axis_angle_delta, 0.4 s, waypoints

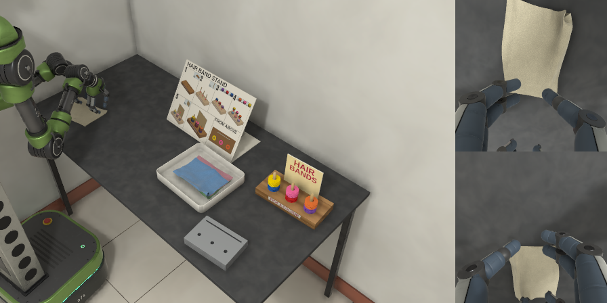R 489 -70 883, 1 0 -100, -100 0 -1, 29, tips 0 -24 146, 12 22 147, -12 23 147. L 490 53 883, 1 0 -100, 100 0 1, 30, tips 0 24 145, 12 -23 146, -12 -23 147. Base. Camera -552 -1532 2214, 59 43 -69, 58 -81 0

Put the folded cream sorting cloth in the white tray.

right position: 0.0 -0.1 -0.1; rotation: 0.98 0.20 -0.01 0.2; thumb: 0.0 0.0 0.0; index: 0.0 -0.1 0.0; middle: 0.0 0.0 0.0
left position: 0.0 -0.2 0.0; rotation: 0.98 0.20 -0.02 0.2; gripper: 3.0; thumb: 0.0 0.0 0.0; index: 0.0 0.0 0.0; middle: 0.0 0.0 0.0
base: 0.0 1.3 0.2
